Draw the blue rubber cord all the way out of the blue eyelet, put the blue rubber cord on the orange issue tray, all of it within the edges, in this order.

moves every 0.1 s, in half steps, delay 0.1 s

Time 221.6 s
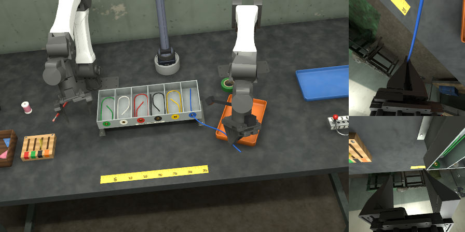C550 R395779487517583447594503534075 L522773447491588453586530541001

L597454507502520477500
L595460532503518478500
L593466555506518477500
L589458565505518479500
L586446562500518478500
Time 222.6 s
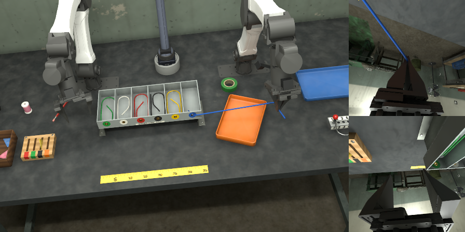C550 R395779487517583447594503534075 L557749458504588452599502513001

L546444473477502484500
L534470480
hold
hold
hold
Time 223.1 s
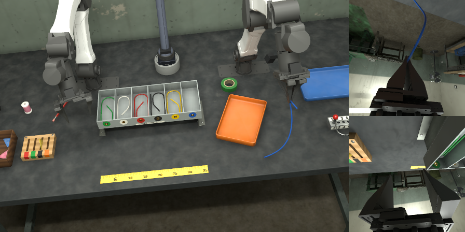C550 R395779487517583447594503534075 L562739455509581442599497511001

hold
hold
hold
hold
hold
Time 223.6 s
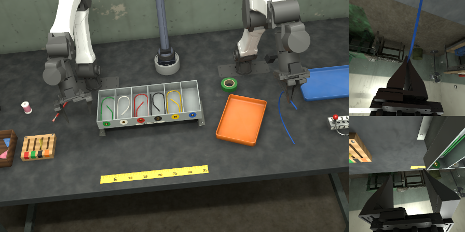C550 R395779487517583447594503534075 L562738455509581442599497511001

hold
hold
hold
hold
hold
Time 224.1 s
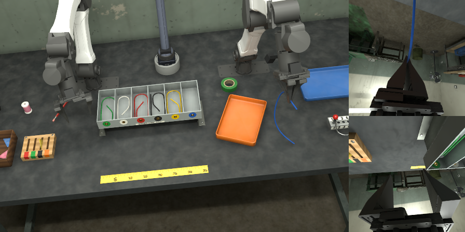C550 R395779487517583447594503534075 L562738455509581442599497511001

hold
hold
hold
hold
hold
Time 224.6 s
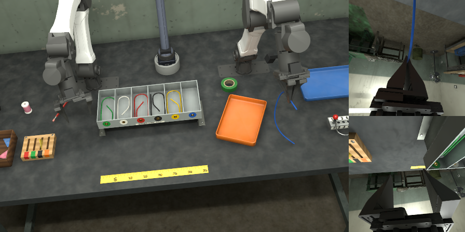C550 R395779487517583447594503534075 L562738455509581442599497511001

hold
hold
hold
hold
hold
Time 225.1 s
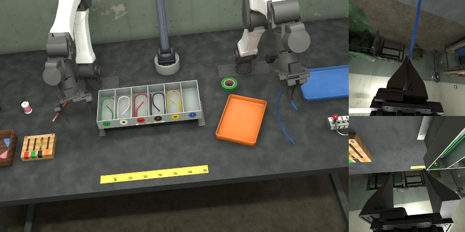C550 R395779487517583447594503534075 L562738455509581442599497511001

hold
hold
hold
hold
hold
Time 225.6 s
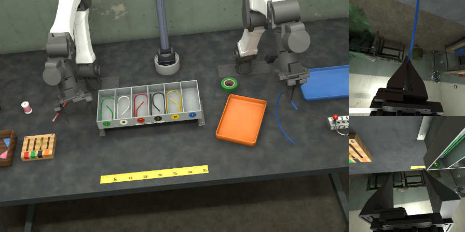C550 R395779487517583447594503534075 L562738455509581442599497511001

hold
hold
hold
hold
hold
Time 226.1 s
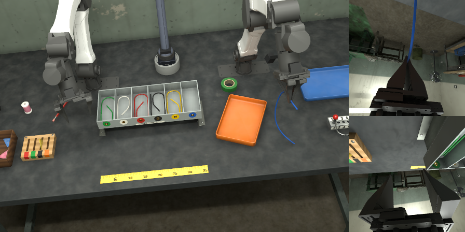C550 R395779487517583447594503534075 L563738455509581442599497511001

hold
hold
hold
hold
hold
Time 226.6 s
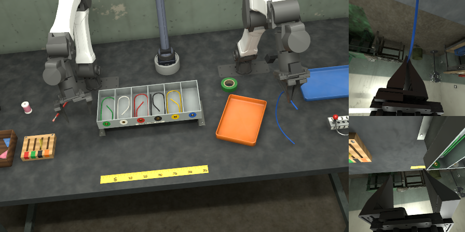C550 R395779487517583447594503534075 L563738455509581442599497511001

hold
hold
hold
hold
hold
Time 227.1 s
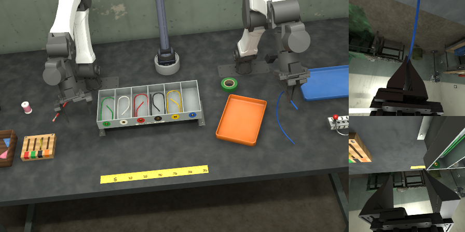C550 R395779487517583447594503534075 L563738455509581442599497511001

hold
hold
hold
hold
hold
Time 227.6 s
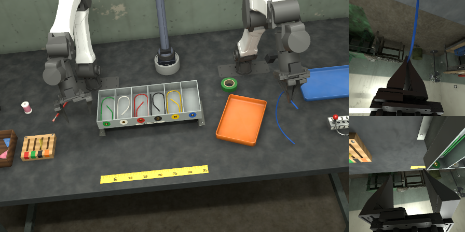C550 R395779487517583447594503534075 L563738455509581442599497511001

hold
hold
hold
hold
hold
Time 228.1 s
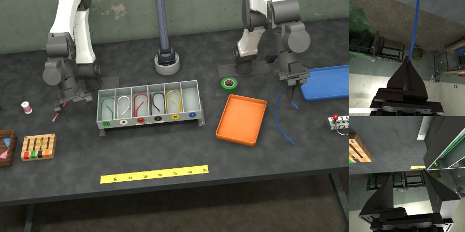C550 R395779487517583447594503534075 L563738455509581442599497511001

hold
hold
hold
hold
hold
hold
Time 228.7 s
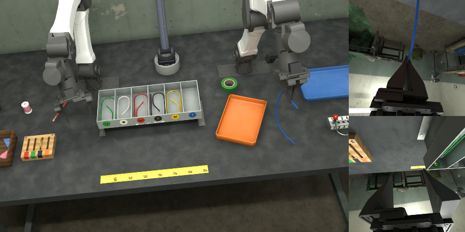C550 R395779487517583447594503534075 L563738455509581442599497511001

hold
hold
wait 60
L490500508502504497500
L469502517506510499500
L439504535510516500500
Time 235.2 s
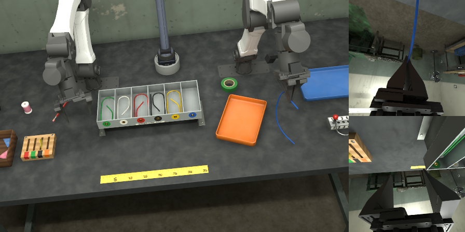C550 R395779487517583447594503534075 L562738455509581441599497510001

L408504551513524499500
L386500565512528501500
L380500567509530501500
L379502564507530500500
L379504554506532499500
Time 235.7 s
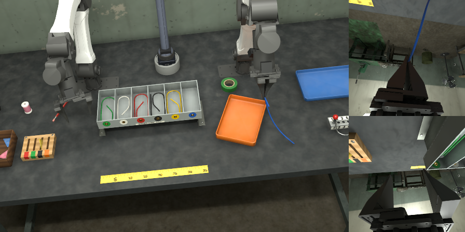C550 R395779487517583447594503534075 L541740463498585447600498492001

L378506542504532501500
L379508530502534501500
L380506521500534500500
L379508513498534499500
L378512503500532497500
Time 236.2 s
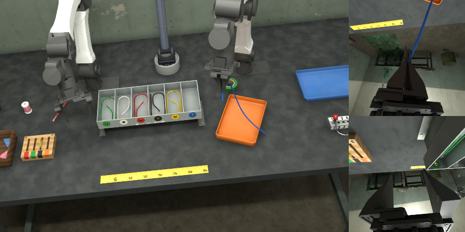C550 R395779487517583447594503534075 L513742472483586452593499464001

L380514497497532498500
L387516494495532497500
L399518498493532495500
L416516498493526495500
L436512497494520498500
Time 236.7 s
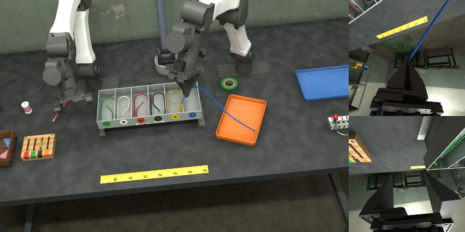C550 R395779487516583447594503534075 L487745473472585456581497441001

L460506494496512499500
hold
L491502496
hold
hold
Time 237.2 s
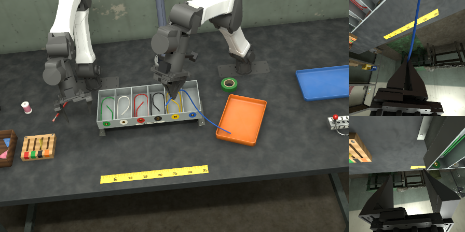C550 R395779487517583447594503534075 L479746472468584457576495435001

hold
hold
hold
hold
hold
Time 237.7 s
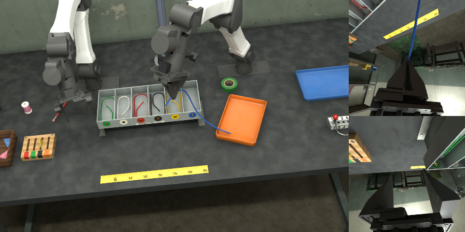C550 R395779487517583447594503534075 L479746472468584457576495435001

hold
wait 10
L513504502499504494500
L536504508500506490500
L566506517503506485500
L598504520503506482500
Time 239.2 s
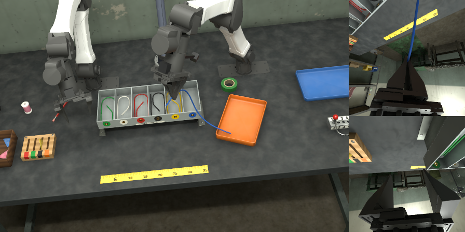C550 R395779487517583447594503534075 L480747473470585457574493434001

L620504523500504483500
L626508530500504483500
L622514532499504484500
L616520530500502486500
L613530530500502486500
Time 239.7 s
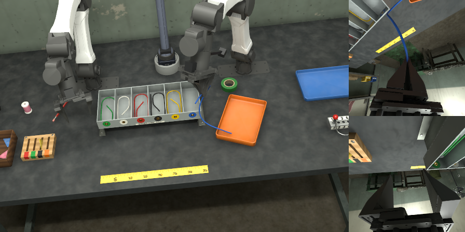C550 R395779487517583447594503534075 L505750477480589459571484431001

L607540529501498488500
L589550526501490496500
L568556521502480501500
L548556514501472508500
L533552509501466513500
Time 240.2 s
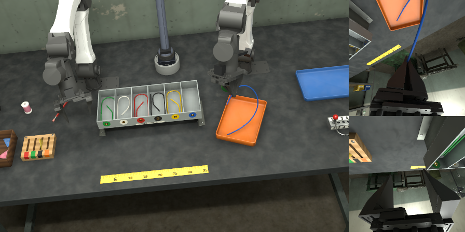C550 R395779487517583447594503534075 L527760483489591460574480435001

L523550506499462516500
L517550504499462516500
L511552505499462519500
L507556507499462519500
L503562510500460517500
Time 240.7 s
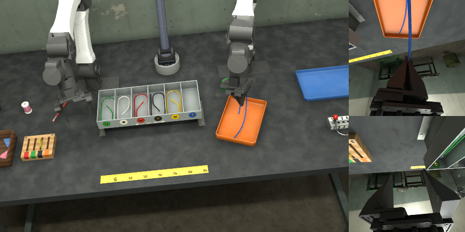C550 R395779487517583447594503534075 L533773484491590457590489458001

L498568510501460516500
L493568510498460513500
L493566510496458512500
L498562510496458509500
L499560512498458506500
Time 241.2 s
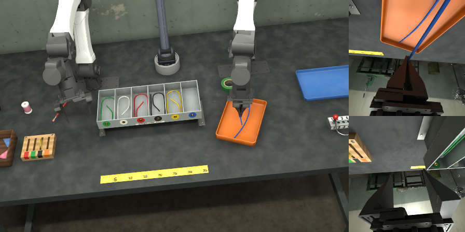C550 R395779487517583447594503534075 L532788485494589454599501488001

L504556512498458503500
L507556515499460502500
L510554514498462499500
L510550514500468497500
L505534511502478497500
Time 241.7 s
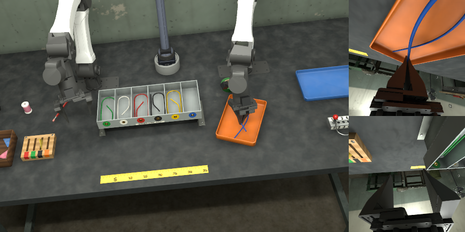C550 R395779487517583447594503534075 L533800487506587452598504521001

hold
L501510506
hold
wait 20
L496514512501508498500
L492520519501516498500
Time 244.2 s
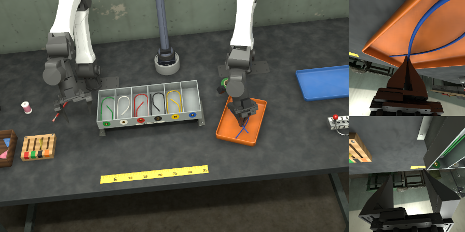C550 R395779487517583447594503534075 L533803488512587452595503529001

L492518519501516498500
hold
hold
hold
hold
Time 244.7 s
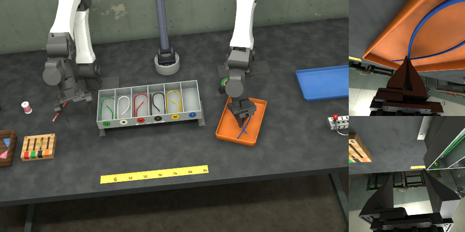C550 R395779487517583447594503534075 L533805489510587451597502524001

hold
hold
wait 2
L496504509502504501521
hold
hold
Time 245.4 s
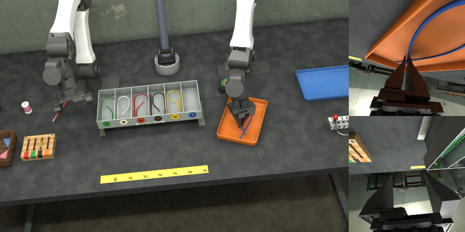C550 R395779487517583447594503534075 L533805489509587451597503523022

hold
hold
hold
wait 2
L498486510
L498464510
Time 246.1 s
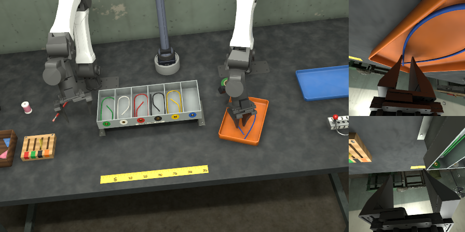C550 R395779487517583447594503534075 L533805489509587451597503523022

L496430509
L494400505
L496388512
L499392526
L501414530
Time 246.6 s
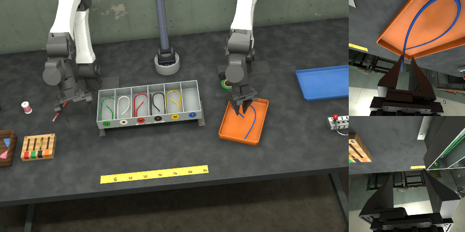C550 R395779487517583447594503534075 L533789492509587452597502523022

L500438524
L500464514
hold
hold
hold
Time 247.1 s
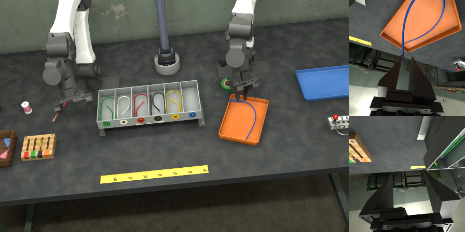C550 R395779487517583447594503534075 L534779496509588453597502522022

hold
hold
hold
hold
hold
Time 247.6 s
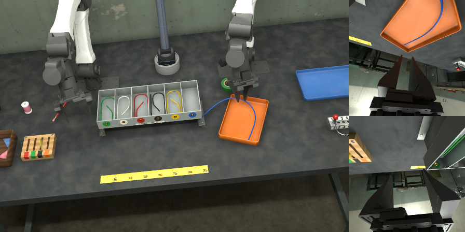C550 R395779487517583447594503534075 L534779496509588453597502522022

hold
hold
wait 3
L484494513499516502505
L471498528500530503500
L458508546502548504500
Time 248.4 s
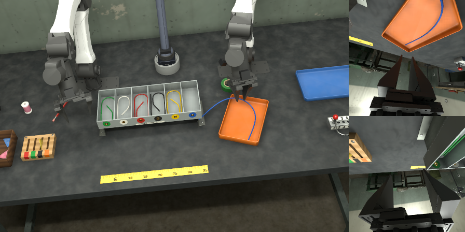C550 R395779487517583447594503534075 L532779497506587452598503517027

L454522558507558505500
L452530562507564505500
L453534560504566505500
L456534552504568505500
L460536543504568505500
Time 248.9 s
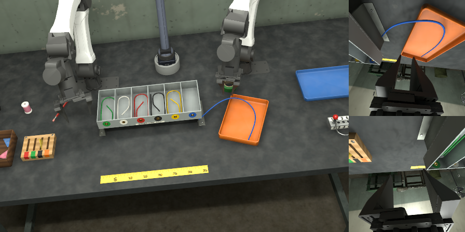C550 R395779487517583447594503534075 L522784510481589458596507471027

L464538534503568507500
L471542528503566507500
L476548520501556506500
L479554512502544504500
L484558506
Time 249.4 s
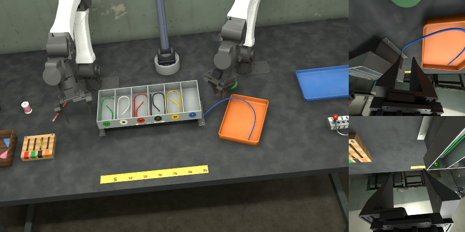C550 R395779487517583447594503534075 L515793516461588474571511430027

L489560502502512501500
L493556500
L494546501
L494530501
hold
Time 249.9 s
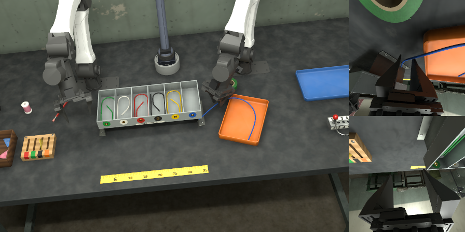C550 R395779487517583447594503534075 L514804516459589478566512426027

L498508503
hold
L497506505502504501473
hold
hold
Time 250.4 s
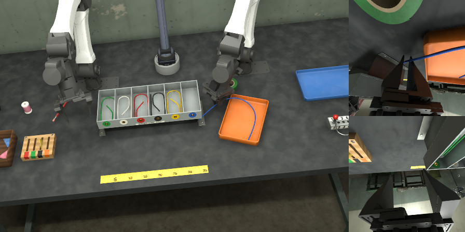C550 R395779487517583447594503534075 L513805516459588478565512425003

hold
hold
hold
L501490496494498498500
L505476486489492495500
L511462474482484490500
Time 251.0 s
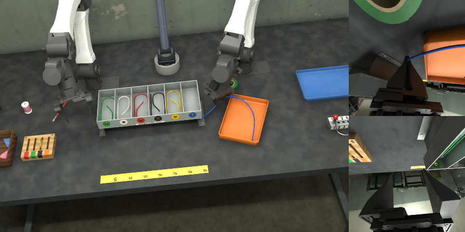C550 R395779487517583447594503534075 L514804515460588476566510426001

L520454465480476491500
L525456461482470495500
L529464466488464499500
L532474471494460501500
L537478475496458502500
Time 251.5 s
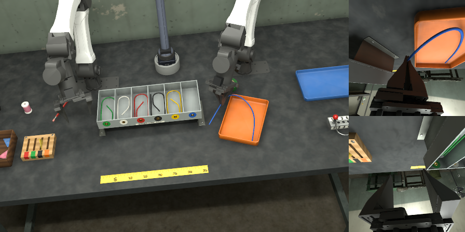C550 R395779487517583447594503534075 L519797509472587459581499441001

L537482475498460503500
L536488469498462503500
L533504467499470502500
L526522467499480502500
L514532476500496500500
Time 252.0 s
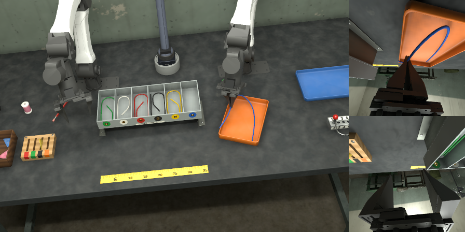C550 R395779487517583447594503534075 L527796503482586452594500465001

L504538491500512500500
L495540507503526500500
L494536513504530498500
L495524511504522498500
L498512506503512500500
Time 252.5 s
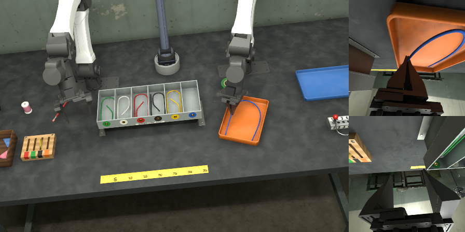C550 R395779487517583447594503534075 L526803501477586455588499453001

hold
hold
L502506501500500500523
hold
hold
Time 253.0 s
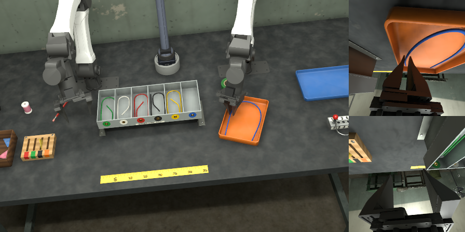C550 R395779487517583447594503534075 L526803502476586456587500451022

L502504501
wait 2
L498504486502496501500
L492502473502492501500
L488498458500488500500
L488490448496484499500
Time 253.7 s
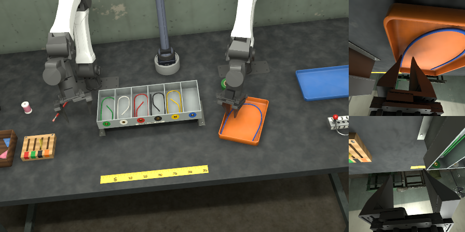C550 R395779487517583447594503534075 L526805500477588458588501453024

L486480446494486501500
L487470452496488502500
L490454461497490500500
L493442475
L498432489
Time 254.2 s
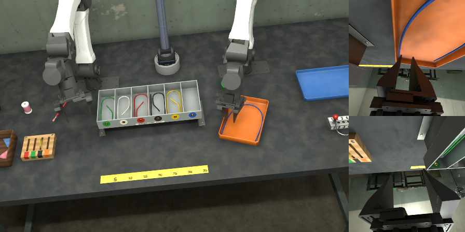C550 R395779487517583447594503534075 L524798490481586454592500462024

L504424498
L509412504
L511406505
L514418505
L514438505
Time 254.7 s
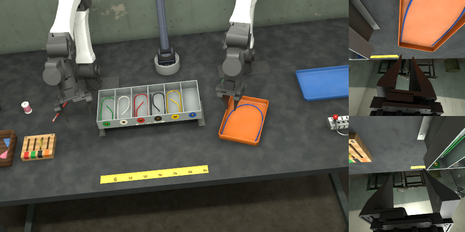C550 R395779487517583447594503534075 L525781491481587454593500462024

L508462506
hold
hold
hold
hold
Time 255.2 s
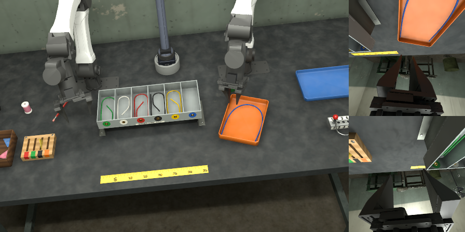C550 R395779487517583447594503534075 L526777492482587455593500463024

hold
hold
hold
hold
hold
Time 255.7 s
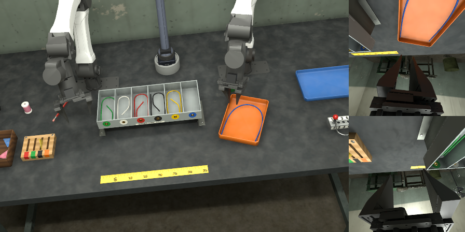C550 R395779487517583447594503534075 L526777492482587455593500463024

done
